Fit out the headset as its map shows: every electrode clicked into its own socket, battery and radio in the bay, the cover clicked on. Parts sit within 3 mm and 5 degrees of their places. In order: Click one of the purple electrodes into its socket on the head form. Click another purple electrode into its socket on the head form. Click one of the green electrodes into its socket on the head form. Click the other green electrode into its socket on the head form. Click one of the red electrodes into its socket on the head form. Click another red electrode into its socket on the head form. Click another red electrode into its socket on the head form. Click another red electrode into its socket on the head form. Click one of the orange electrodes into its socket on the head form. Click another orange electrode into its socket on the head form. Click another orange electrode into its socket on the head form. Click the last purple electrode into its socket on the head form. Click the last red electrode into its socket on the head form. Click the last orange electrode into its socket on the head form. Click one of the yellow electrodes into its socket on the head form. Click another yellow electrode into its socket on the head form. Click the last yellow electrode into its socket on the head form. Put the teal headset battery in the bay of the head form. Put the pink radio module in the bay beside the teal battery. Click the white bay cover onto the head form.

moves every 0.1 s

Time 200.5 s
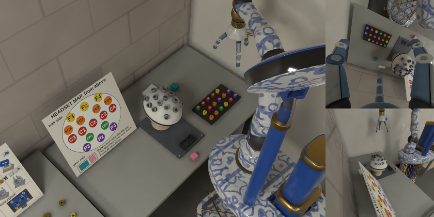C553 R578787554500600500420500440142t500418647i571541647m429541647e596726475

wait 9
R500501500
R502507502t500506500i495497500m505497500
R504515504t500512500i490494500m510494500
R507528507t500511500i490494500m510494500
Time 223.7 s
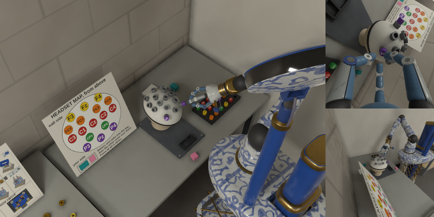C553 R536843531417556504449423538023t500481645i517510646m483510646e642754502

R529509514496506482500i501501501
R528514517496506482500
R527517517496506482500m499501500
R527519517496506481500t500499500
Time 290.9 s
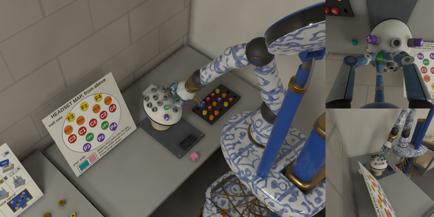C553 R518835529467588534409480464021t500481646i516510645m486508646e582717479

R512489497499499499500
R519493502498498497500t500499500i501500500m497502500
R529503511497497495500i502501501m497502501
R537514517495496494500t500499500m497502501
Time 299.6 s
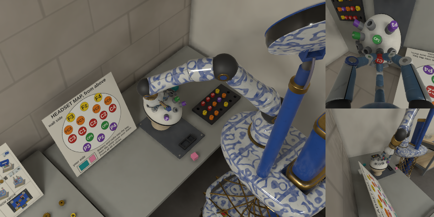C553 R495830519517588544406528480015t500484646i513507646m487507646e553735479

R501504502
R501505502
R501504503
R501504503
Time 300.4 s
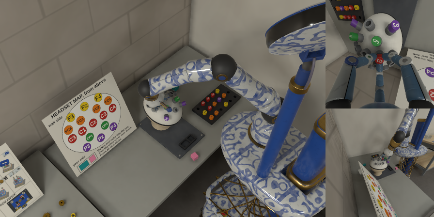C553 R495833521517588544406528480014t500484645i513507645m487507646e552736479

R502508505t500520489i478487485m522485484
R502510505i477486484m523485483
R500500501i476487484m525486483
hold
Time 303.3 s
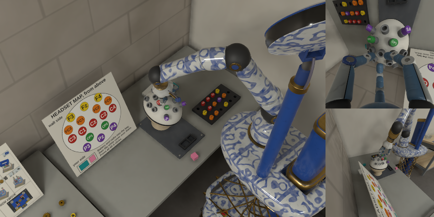C553 R504824524514591538405523479025t500480646i517510646m482510646e566725484

R544507532492500503500
R543514532493500502500
R542519532493500502500
R540523531493500502500
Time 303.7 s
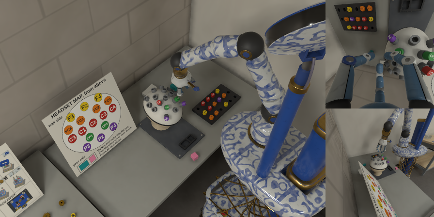C553 R525829539509596526404516476026t500478646i518510646m482511647e576720491

R538527530494500502500
R537530529495500501500
R536532528495500502500
R533534527494500502500
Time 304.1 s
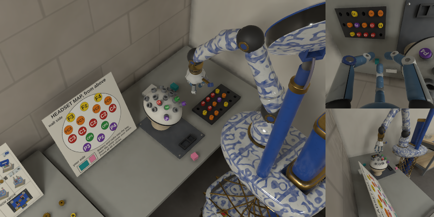C553 R542843552506598517404511475027t500478646i518510646m482511647e577722502

R532536527495500502500
R531538527495500502500
R530538527495500502500
R529539527495500502500
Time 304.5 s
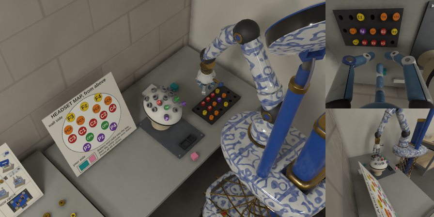C553 R555860563504600508404506474027t500478646i518510646m482511647e578730520

R528538527496500502500
R524534524496499502500
R520529521496499502500e511525532
R512522513e505519520
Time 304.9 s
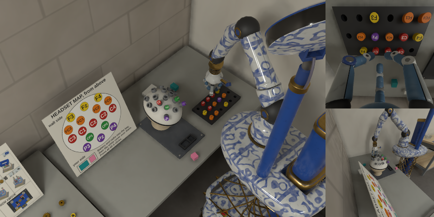C553 R566875574501600501404501473027t500478646i518510646m482511647e583742537

R505515505
R501507501500500500500
hold
R500499500
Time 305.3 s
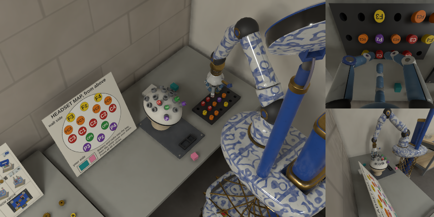C553 R567879575500600500404500473027t500478646i518510646m482511647e584745540

hold
hold
R500500500
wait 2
R501506501
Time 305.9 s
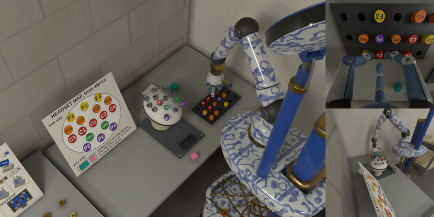C553 R567879575500600501404500473027t500478646i518510646m482511647e584745540

R501512502
R501515502500500501500
R500514501
R500508500
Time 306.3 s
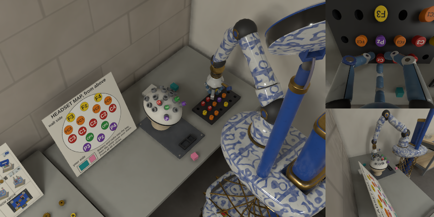C553 R567885576500600500404500473027t500478646i518510646m482511647e583750543

hold
hold
hold
R500500500500501500500t500502500i498499500m502499500
Rt500504500i496498500m504497500
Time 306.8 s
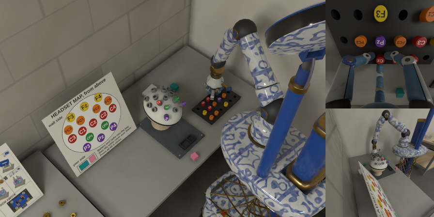C553 R567886576500600500404500474026t500479646i518510647m482511647e583750544

R500499500500502500500t500504500i496498500m504497500
Rt500504500i496498500m504497500
R500500500500502500500t500504500i496498500m504498500
R500499500t500500499i499499499m502499499
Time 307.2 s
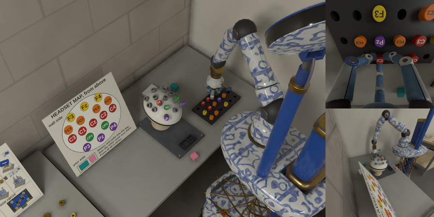C553 R567885576500600500403500476018t500483647i515508647m485508647e583750543

R500492500t500507497i489494494m511494494
R500483499t500515492i479488486m521488486
R498471497t500520489i474486482m526485482
R493461495m525487482
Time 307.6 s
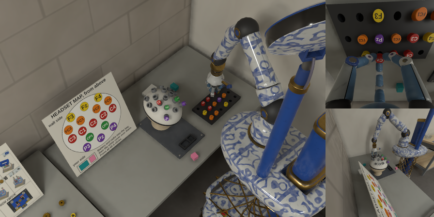C553 R567878575499600501403500477014t500484646i514508646m487506646e584744540

R483458486501500501500i474485482m524488483
R473461478501500502500i475484482m524490484
R469464473502500502500i475483482m524491485
R468466470502499502500
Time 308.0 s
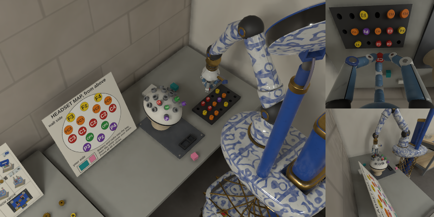C553 R557861567497600504403498477014t500484645i513509646m487504645e584732525

R468468469501499502500
R469468469501500503500
R469467469502499503500i476482482m525492485
R469467468502499502500
